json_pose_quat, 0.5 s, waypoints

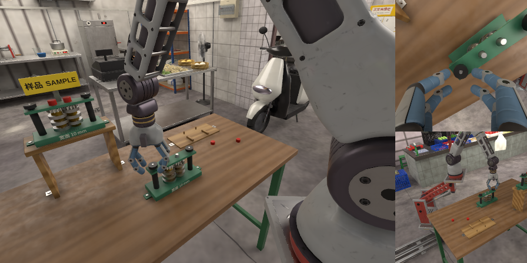R 673 -247 130, 0 0 -100, -99 -12 0, 39, tips 18 -27 147, 18 27 146, -18 26 146, -18 -26 146. Base. Camera 501 223 516, 5 -87 -49, -100 -5 -2
{"arm": {"position": [0.673, -0.247, 0.130], "rotation": [0.001, -0.747, 0.665, -0.001], "gripper": 0.039, "thumb": [0.018, -0.027, 0.147], "index": [0.018, 0.027, 0.146], "middle": [-0.018, 0.026, 0.146], "ring": [-0.018, -0.026, 0.146]}, "base": [0.000, 0.000, 0.000]}

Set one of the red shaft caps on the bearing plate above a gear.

{"arm": {"position": [0.572, -0.358, 0.158], "rotation": [0.002, -0.878, 0.479, 0.003], "gripper": 0.038, "thumb": [0.019, -0.027, 0.147], "middle": [-0.018, 0.027, 0.146], "ring": [-0.018, -0.027, 0.147]}}
